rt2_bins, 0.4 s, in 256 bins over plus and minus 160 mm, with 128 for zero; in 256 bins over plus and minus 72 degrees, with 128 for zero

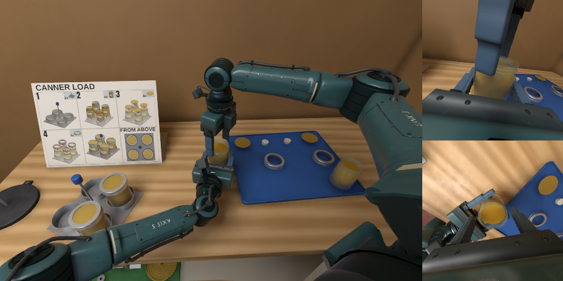R 483 -259 163, -1 0 -100, 50 -87 -1, 78. L 493 -271 112, 76 -65 0, -65 -76 0, 67. Base. Head -27 40. Camera 105 -39 545, 68 -35 -65, -46 -89 0

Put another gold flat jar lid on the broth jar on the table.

0 126 89 155 131 123 114 73 128 128 128 128 128 128 123 128 128 128 128 128
